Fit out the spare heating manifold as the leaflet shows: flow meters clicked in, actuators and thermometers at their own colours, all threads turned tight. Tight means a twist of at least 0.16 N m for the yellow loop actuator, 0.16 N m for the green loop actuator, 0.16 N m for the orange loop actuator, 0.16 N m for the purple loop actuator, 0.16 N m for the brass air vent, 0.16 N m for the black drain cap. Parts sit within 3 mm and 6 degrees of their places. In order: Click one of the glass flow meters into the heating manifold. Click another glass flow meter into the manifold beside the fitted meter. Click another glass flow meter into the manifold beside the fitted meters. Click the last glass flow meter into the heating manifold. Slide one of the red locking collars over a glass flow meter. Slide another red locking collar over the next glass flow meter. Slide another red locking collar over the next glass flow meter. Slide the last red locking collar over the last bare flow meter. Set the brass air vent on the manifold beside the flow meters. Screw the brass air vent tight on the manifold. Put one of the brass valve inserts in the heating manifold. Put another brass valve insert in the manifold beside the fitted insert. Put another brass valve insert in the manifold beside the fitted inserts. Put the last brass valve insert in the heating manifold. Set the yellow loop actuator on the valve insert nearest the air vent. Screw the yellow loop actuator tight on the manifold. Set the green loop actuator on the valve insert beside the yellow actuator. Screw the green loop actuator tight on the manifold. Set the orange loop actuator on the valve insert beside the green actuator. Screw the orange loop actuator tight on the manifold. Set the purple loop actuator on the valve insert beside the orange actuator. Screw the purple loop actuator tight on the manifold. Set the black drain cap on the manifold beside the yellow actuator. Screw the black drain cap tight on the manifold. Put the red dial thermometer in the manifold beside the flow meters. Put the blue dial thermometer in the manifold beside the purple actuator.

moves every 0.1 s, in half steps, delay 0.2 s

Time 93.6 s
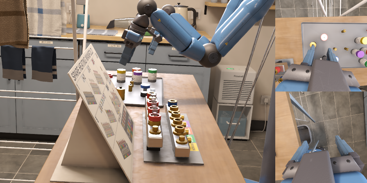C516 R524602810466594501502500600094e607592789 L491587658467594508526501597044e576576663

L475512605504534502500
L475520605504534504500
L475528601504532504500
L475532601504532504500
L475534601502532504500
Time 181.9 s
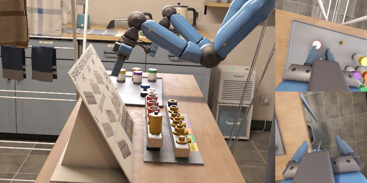C516 R524602795466594501502500600094e607592775 L481602669465594500501500600033e576576663

L469516572502516502500
L476510553500512502500
L486504529500506502500
L495500512
L500498502
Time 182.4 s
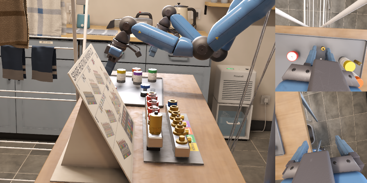C516 R524602795466594501502500600094e607592775 L472608690464593505516500599033e570570671

L500498500
hold
hold
hold
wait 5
L500500498
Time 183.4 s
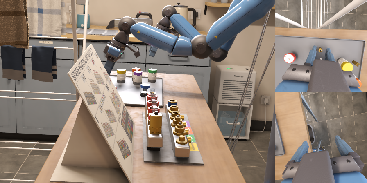C516 R524602795466594501502500600094e607592775 L471608692463593506517500599033e570569672

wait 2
L500498500
hold
L500502500
L502506500
L502514500
L500522500
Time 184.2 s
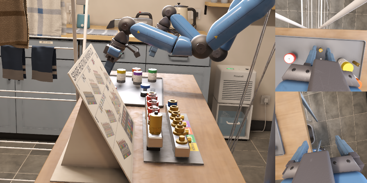C516 R524602795466594501502500600094e607592775 L471609691463593506517500599033e570569672

L500526500
L500524500
L502516500
L502510500
hold
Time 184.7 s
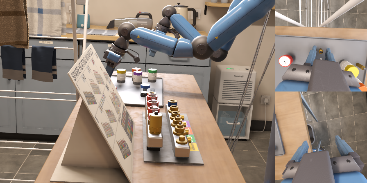C516 R524602795466594501502500600094e607592775 L471614692463593506517500599033e570570672

hold
L500498500500502500467
hold
hold
hold
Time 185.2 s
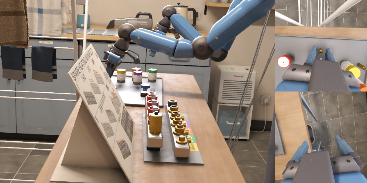C516 R524602795466594501502500600094e607592775 L471615692463593506518500598033e571570672

hold
hold
hold
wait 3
L502490496500498500500
L507478488
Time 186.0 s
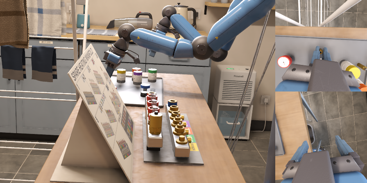C516 R524602795466594501502500600094e607592775 L471615692463593506518500598014e570570672

L514456471500494500500
L523436453500490500500
L530428438500486500500
L537430424500484500500
L539434420500482498500
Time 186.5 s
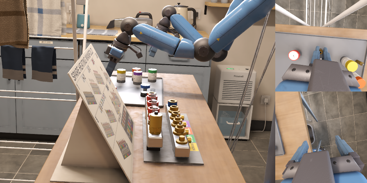C516 R524602795466594501502500600094e607592775 L474606686463593505513500599014e572572669

L540440416500482498500
L542458411500480500500
L547476405500480500500
L549488401500478498500
L549496401500478498500
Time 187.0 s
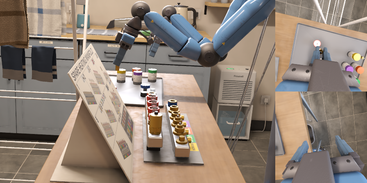C516 R524602795466594501502500600094e607592775 L485590663462593499497500600014e576576661

L549500401498478500500
L549500401498478500500
L549500401500478500500
L549500401500478500500
L549498401500480500500
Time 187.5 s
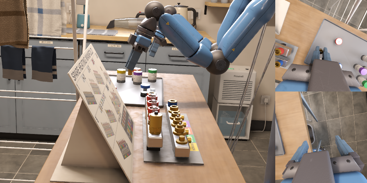C516 R524602795466594501502500600094e607592775 L498588636463593491476500597014e583581651

L551498403498480498500
L551500403498478498500
L549500403500478500500
L549498403500478500500
L549498401498478500500
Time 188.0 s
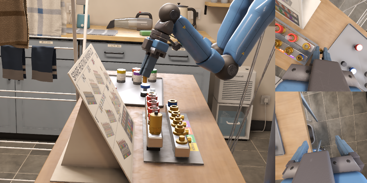C516 R524602795466594501502500600094e607592775 L512588609466593484457500590014e590584642

L549500403498478500500
L551504403500478500500
L549516405500480500500
L546528411498482500500
L537536426498484500500
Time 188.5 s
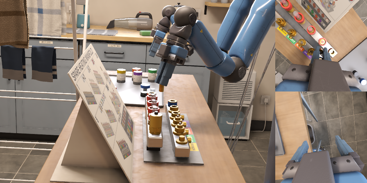C516 R524602795466594501502500600094e607592775 L526589582470593478440500580014e595583632

L528538446500488500500
L518528469500492500500
L509514487
hold
L500500500
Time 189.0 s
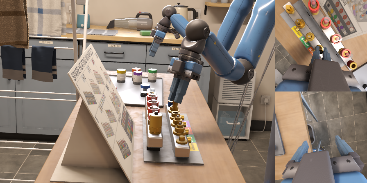C516 R524602795466594501502500600094e607592775 L535598565473593474430499571014e600584627

hold
hold
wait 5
L502502500
L502506500
L502508500
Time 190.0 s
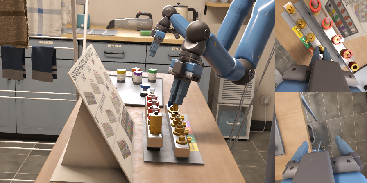C516 R524602795466594501502500600094e607592775 L535598564473593474430500571014e600584627

L502508500
L500508500
L500508500
hold
L498504500
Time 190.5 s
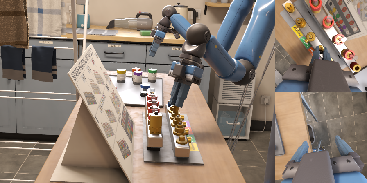C516 R524602795466594501502500600094e607591775 L535600564473593474430500571014e601585628

hold
hold
hold
L500504500
L500510500
L500514500
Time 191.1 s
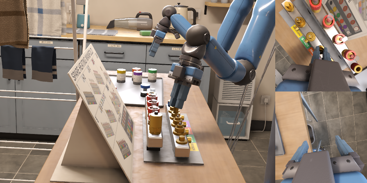C516 R524602795466594501502500600094e607592775 L535601564474593474430500571014e601585628

L500512500
L500508500
L500504500
L500502500
hold
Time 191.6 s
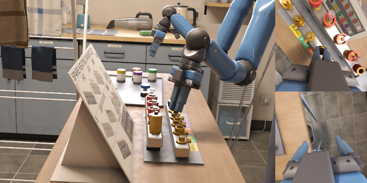C516 R524602795466594501502500600094e607592775 L535604564473593474430500571014e602586629

hold
hold
L500500500500498500512
hold
hold
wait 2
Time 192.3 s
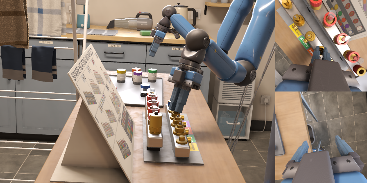C516 R524602795466594501502500600094e607592775 L535605564474593474429500570014e602586629

hold
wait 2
L500494502
L500486504500502500500
L497472514
L492462528500504500507
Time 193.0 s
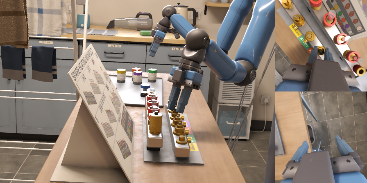C516 R524602795466594501502500600094e607592775 L535604564474593474429500570026e602586629

L485464551500510500500
L477472573500514500500
L474484590500516500500
L471494600500518500500
L471498604500518500500
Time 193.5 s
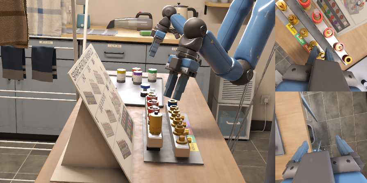C516 R524602795466594501502500600094e607592775 L532596575472593475434500575033e600586632

L471500604500518500500
L471500604502520500500
L471500604502520498500
L469500604500518500500
L471500604500518500500
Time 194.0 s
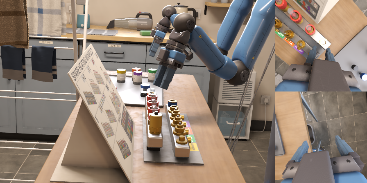C516 R524602795466594501502500600094e607592775 L524595603468593480448500586033e600589643

L471500604502520500500
L471500604502520500500
L471500604502518500500
L471498604502518500500
L471498604500520500500
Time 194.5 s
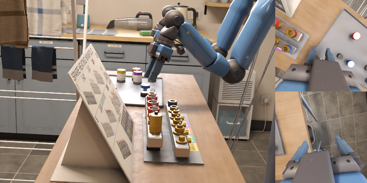C516 R524602795466594501502500600094e607592775 L516595632465593486464501593033e598589652

L471500604500520500500
L471500604502520500500
L471500604502520500500
L471498604502518502500
L471498604502518502500
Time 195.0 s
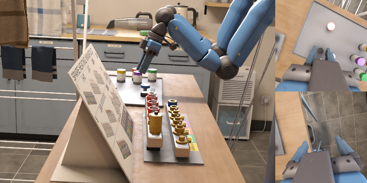C516 R524602795466594501502500600094e607592775 L508595661464593493482500598033e594587661

L471500604500520500500
L471504604500520500500
L471508604502518500500
L473510604502518500500
L473512604500520502500
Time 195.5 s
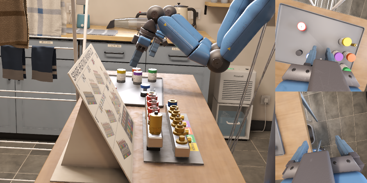C516 R524602795466594501502500600094e607592775 L499596690463593499500501600033e587583672

L471514604500520502500
L473514600502518500500
L476514595502518500500
L479512577502514500500
L484508555502510500500
